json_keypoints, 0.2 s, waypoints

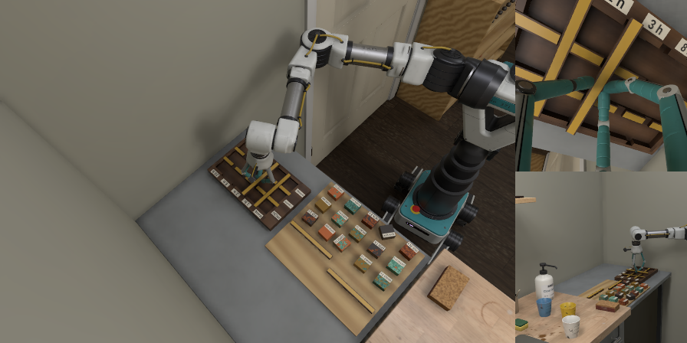R 560 -546 43, -1 -14 -99, -17 -98 14, 9, tips 0 -16 198, 5 7 196, -4 7 197. Base. Camera 965 -90 1145, -33 -37 -87, -61 79 -11
{"arm": {"points": [561.3, -528.7, 162.0, 562.5, -531.9, 41.2, 557.6, -559.7, 45.2], "thumb": [0.0, -15.9, 198.4], "index": [5.0, 6.7, 196.3], "middle": [-3.9, 6.7, 196.5]}, "base": [0.0, 0.0, 0.000]}

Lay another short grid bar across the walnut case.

{"arm": {"points": [559.9, -529.1, 157.3, 560.3, -536.3, 37.1, 556.8, -555.9, 39.9], "thumb": [0.0, -0.3, 193.0], "index": [-5.8, -3.1, 191.1], "middle": [7.9, -5.2, 190.6]}}
